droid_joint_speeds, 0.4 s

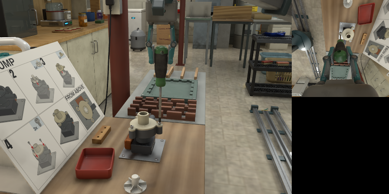R joints -28 107 201 201 0 -107 111, 781 382 265, 0 0 -100, 99 12 0, 32. Torso joints 514. Base. Camera 678 1035 407, 20 -92 -35, -98 -21 0

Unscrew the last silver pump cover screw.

[0.00, 0.00, -0.001, -0.001, 0.00, 0.01, -2.11, 1.00, 0.000, 0.000, 0.000, 0.000]
